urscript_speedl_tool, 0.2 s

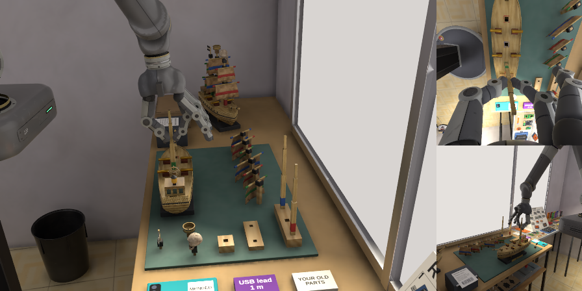R -134 436 985, 8 100 0, 99 -8 6, 2, tips 0 -14 175, 30 95 176, 0 11 177, -30 94 176. Base. Camera 668, -1 43 90, 100 3 0

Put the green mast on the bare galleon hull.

speedl(in_tool([0.000, -0.001, 0.022, 0.00, 0.00, 0.00]), a=5)
rq_move(255)
set_thumb([0.000, 0.000, 0.000])
set_index([0.000, 0.000, 0.000])
set_middle([0.000, 0.000, 0.000])
set_ring([0.000, 0.000, 0.000])
set_base([0.000, 0.000, 0.00])
